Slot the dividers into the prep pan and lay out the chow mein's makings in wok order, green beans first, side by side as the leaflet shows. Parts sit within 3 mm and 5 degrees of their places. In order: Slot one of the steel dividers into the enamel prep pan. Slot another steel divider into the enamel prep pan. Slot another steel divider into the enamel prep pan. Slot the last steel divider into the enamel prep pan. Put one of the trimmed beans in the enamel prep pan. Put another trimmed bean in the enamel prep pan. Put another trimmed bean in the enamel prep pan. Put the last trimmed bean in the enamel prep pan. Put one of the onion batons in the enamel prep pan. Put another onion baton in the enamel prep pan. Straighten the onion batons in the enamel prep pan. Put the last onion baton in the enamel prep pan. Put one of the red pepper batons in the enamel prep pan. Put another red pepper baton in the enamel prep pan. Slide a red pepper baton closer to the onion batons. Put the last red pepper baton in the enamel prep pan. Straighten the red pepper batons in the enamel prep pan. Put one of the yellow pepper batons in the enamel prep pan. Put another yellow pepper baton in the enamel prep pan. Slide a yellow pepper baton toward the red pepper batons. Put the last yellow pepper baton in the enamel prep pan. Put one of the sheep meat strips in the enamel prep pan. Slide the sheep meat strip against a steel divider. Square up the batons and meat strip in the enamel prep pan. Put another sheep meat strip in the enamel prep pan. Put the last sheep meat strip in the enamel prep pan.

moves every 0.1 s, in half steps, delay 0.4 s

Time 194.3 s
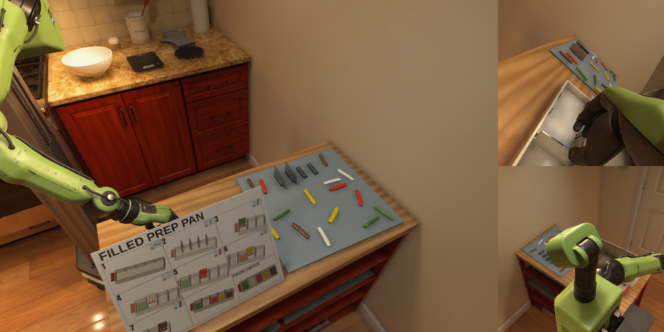C544 R437685376513599490592492539022t515528624i524566625m506566625r490540566e363583371

R471500529503498508500
R459498540504496515500
R448498549506496517500
R444500552506498517500
R447498546504500517500
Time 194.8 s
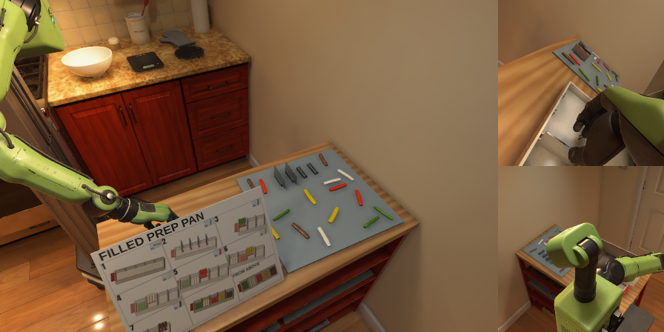C544 R434685378510599491591494540022t515528624i524566625m506566625r490540566e362581370

R456498537504500515500
R467496528505500511500
R478498520503500506500
R487498509502500504500
hold
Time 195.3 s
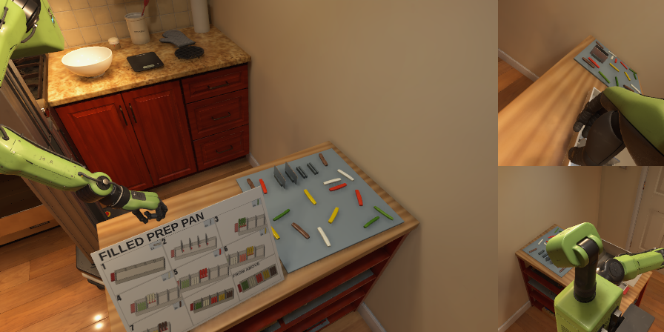C544 R420685391496600496591506542022t515528624i524566625m506566625r490540566e363574368

hold
hold
B501500500
B506500500
B514500500
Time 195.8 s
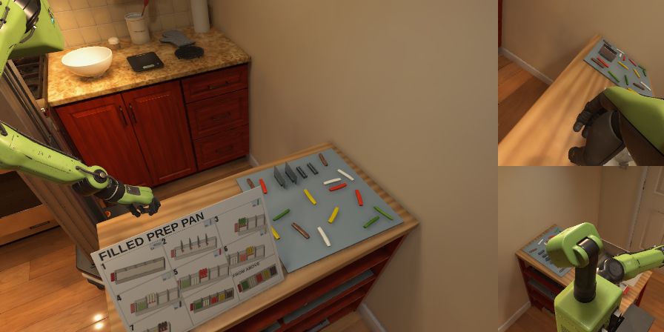C544 R415685394491600498590509542022t515528624i524566625m506566625r490540566e363573368

B522500500
B530500501
B537500501
B544500500
R502500502 B549500500
B555500501
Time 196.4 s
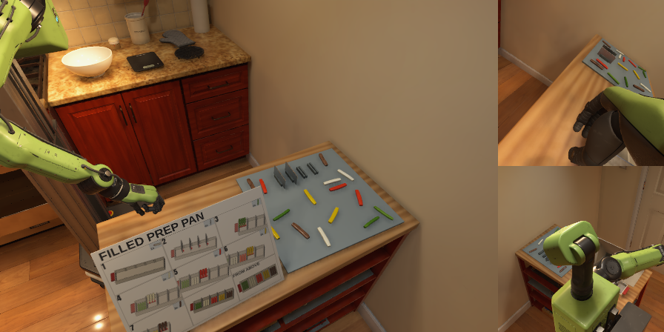C544 R421685397492600498590508542022t515528624i524566625m506566625r490540566e372573371

B559500501
B564500501
B567500501
B569500501
B569500501
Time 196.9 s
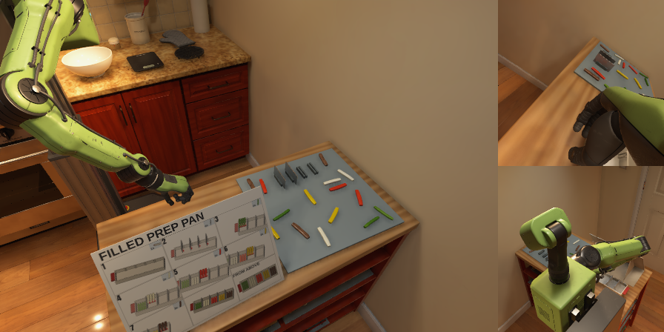C544 R446685408492600498590508542022t515528624i524566625m506566625r490540566e398573383

B570500501
B570500500
B569500500
B566500501
B563500501
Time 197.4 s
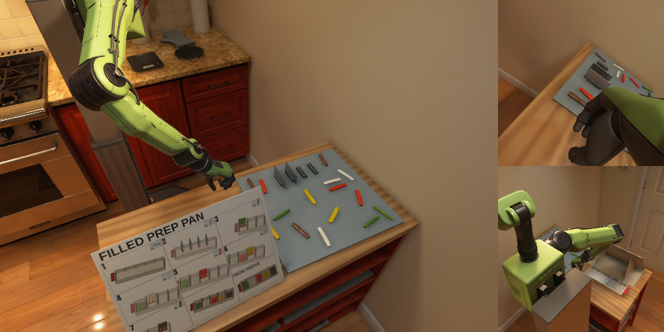C544 R481685424492600498590509542022t515528624i524566625m506566625r490540566e432573398

B559500501
B555500500
B549500500
B543500500
B536500501
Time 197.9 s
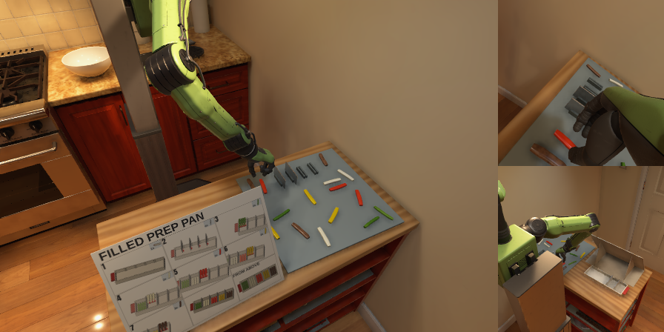C544 R515685439491600498590509542022t515528624i524566625m506566625r490540566e465573413

B530500501
B522500500
B514500500
B506500500
hold
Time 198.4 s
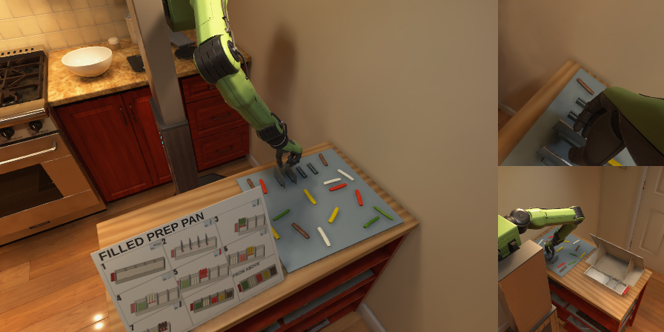C544 R537685449491600498590509543022t515528624i524566625m506566625r490540566e486573422

hold
hold
hold
hold
hold
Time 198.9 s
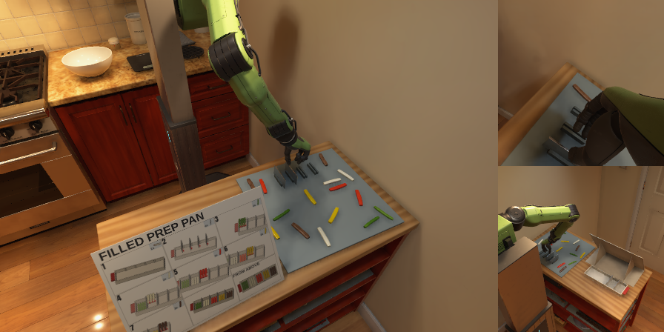C544 R541685451491600498590509543022t515528624i524566625m506566625r490540566e490573424

hold
R498506496502502498500
R497514492503502494500
R495524489501502490500
R495530489499504488500
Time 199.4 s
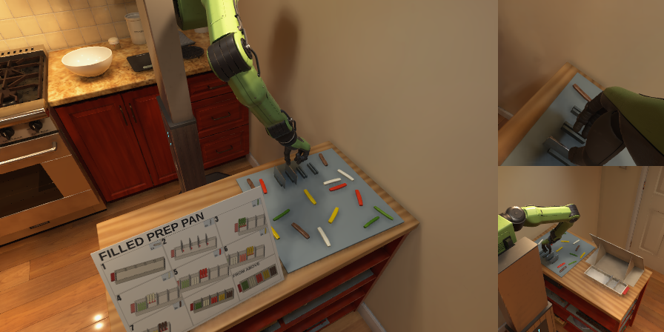C544 R541685451491600498590509543022t515528624i524566625m506566625r490540566e489573424

R495530493495504489500
R496526500493502491500
R498520504493502493500
R500514504494502497500
R500508502496500498500
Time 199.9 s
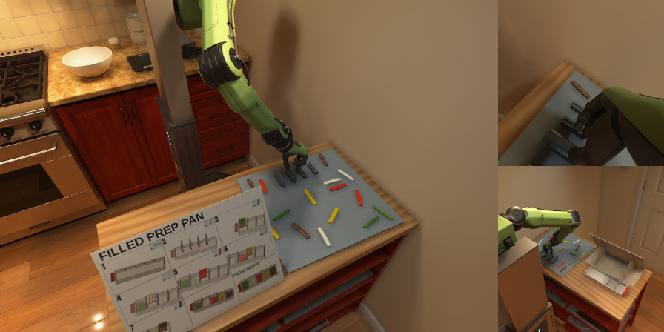C544 R541690449499600498592502540022t515528624i524566625m506566625r490540566e480583426

hold
hold
hold
Rt500505500i500495500m500495500
hold
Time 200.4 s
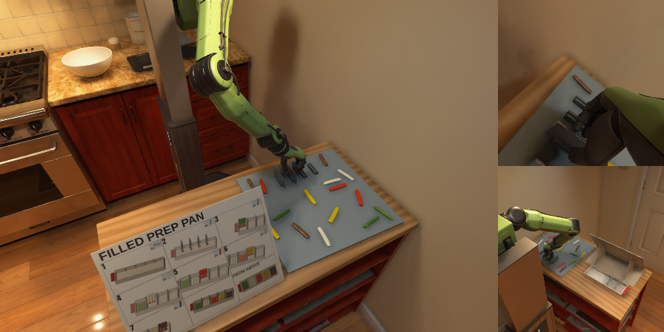C544 R540695449503600493592500540022t515528624i524566625m506566625r490540566e476588429

Rt500505500i500495500m500495500
Rt500505500i500495500m500495500
Rt499505500i500495500m501495500
Rt499505500i500494500m501495500
Rt500505500i500494500m500494500
Rt500505500i500494500m500494500
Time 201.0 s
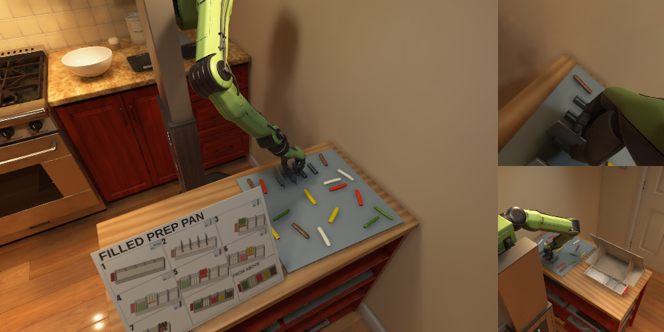C544 R540695449503600493592500540012t516533625i524561625m506560626r490540566e476588429

R500494500502500502500t500502500i500496500m500498500
R502484498504498504500t501506497i499498498m500498498r500500499
R502474496505496507500t501510496i498497498m499497497r500500497
R504464496509496511500
R504458498516496516500i499495498m499495498r500500497
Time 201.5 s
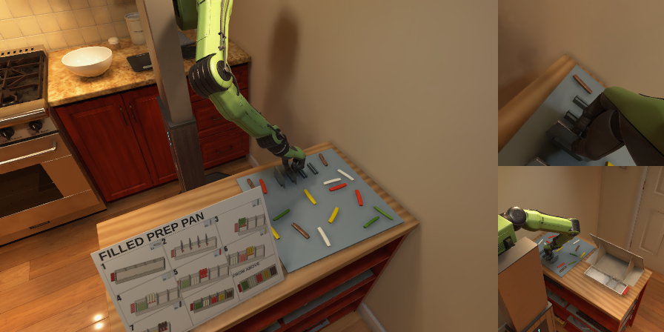C544 R540694449503600494592500540000t515538625i524553626m507553626r490540566e477587428

R504456500522496521500i499494498r500500497
R502458500526496521500
R502462498530496519500r500500497
R498464496530498515500
R492464495531500513500m500496498r500501497
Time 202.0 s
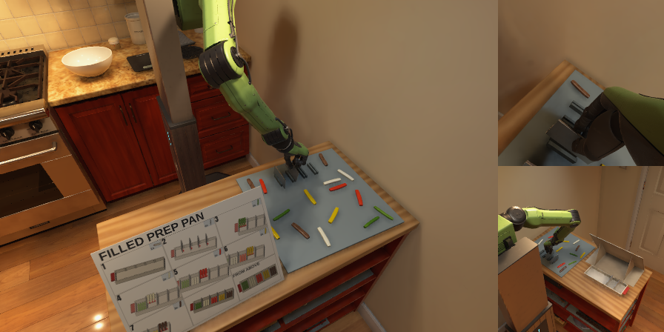C544 R541686448492600504590505543000t515540624i524554626m506553625r490540563e490573424

R475468493533498512500
R445476492533494508500
R419482491534492504500r500501499
R405482489532494500500
R403484489531498495500
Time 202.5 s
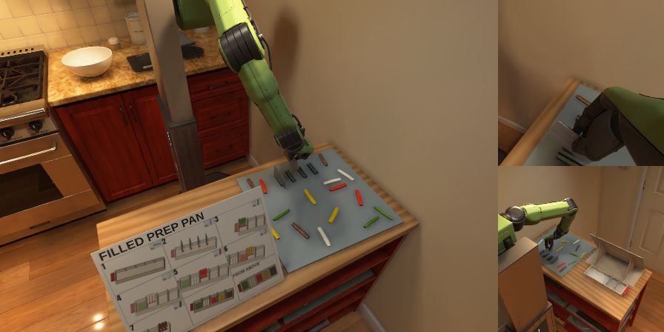C544 R539675449476592531588507547000t515539624i524553626m506553625r490541558e496567423

R406484494529502493500
R418486497525502493500
R432488496519502494500
R448490498512502497500
R464492500508502497500
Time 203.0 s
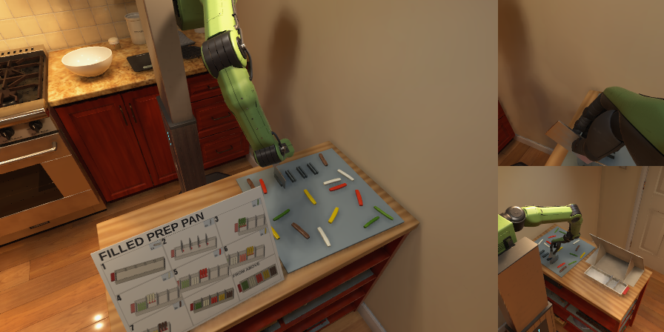C544 R516670446474579556586492551000t515539624i524553626m506553625r490542557e480573423

R480494500
R492496501502500500500
hold
hold
hold
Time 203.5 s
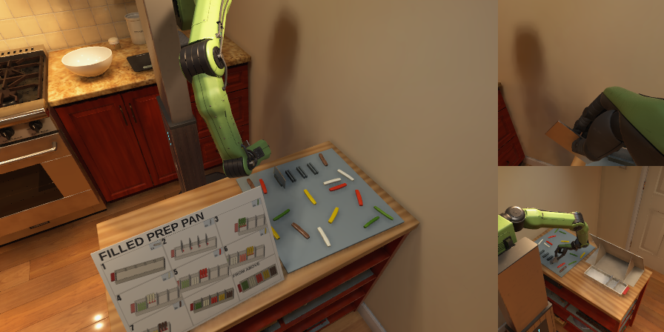C544 R501668446480572567586481547000t515539624i524553626m506553625r490542557e471576424

R500500500
B499500499
B491500489
B478501472
B467501457
B465501455
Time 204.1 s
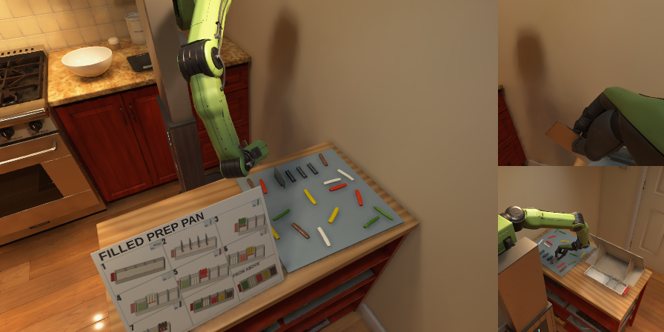C544 R501667446479571567586481547000t515539624i524553626m506553625r490542557e471576424

B471501463
B485500479
hold
hold
hold
